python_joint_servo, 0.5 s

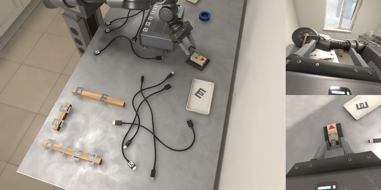R joints 101 -9 -122 92 -70 -30 20, 607 -5 62, 67 -8 -74, -12 -99 0, 47. L joints 86 20 -44 140 -48 -13 -62, 315 -79 456, -2 -100 -7, -100 2 -6, 110. Torso joints 750. Base. Camera 866 -756 940, -31 40 -86, 84 54 -6
right.servo_j([1.768, -0.162, -2.121, 1.601, -1.222, -0.526, 0.351])
right.gripper.move(0.047)
left.servo_j([1.502, 0.349, -0.762, 2.443, -0.837, -0.228, -1.074])
left.gripper.move(0.110)
torso.move(0.750)
base.move(0.000, 0.000, 0.000)

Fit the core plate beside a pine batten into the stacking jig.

right.servo_j([1.757, -0.157, -2.126, 1.574, -1.201, -0.518, 0.315])
right.gripper.move(0.041)
left.servo_j([1.501, 0.349, -0.762, 2.442, -0.837, -0.227, -1.076])
